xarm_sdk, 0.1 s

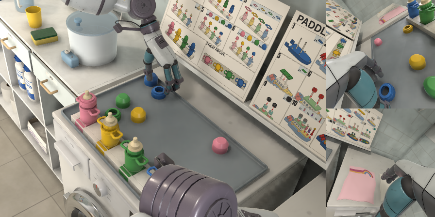R 769 -378 304, 1 0 -100, 100 0 1, 119, tips 21 -14 152, 30 130 154, 6 130 154. L 853 397 59, 0 0 -100, -55 84 0, 67, tips 21 -14 153, 34 -101 155, 9 -101 154. Camera 531 -653 912, 23 71 -66, 96 -26 6
right.set_servo_cartesian([769.4, -377.7, 303.7, 179.7, -0.1, 90.1])
right.set_gripper_position(850)
right.move_thumb(21.3, -13.6, 151.9)
right.move_index(29.9, 129.6, 153.6)
right.move_middle(5.7, 130.3, 154.5)
left.set_servo_cartesian([853.1, 397.2, 58.5, 179.8, 0.0, -146.7])
left.set_gripper_position(475)
left.move_thumb(21.3, -14.4, 153.3)
left.move_index(33.6, -101.3, 154.7)
left.move_middle(8.7, -101.3, 154.2)

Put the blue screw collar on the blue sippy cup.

right.set_servo_cartesian([769.8, -377.8, 303.5, 179.7, -0.1, 90.1])
right.move_index(30.0, 129.5, 153.6)
right.move_middle(5.7, 130.2, 154.5)
left.set_servo_cartesian([852.7, 396.1, 55.9, 180.2, 0.7, -145.1])
left.set_gripper_position(474)
left.move_thumb(21.2, -14.5, 153.3)
left.move_index(33.5, -102.1, 154.7)
left.move_middle(8.7, -101.2, 154.1)
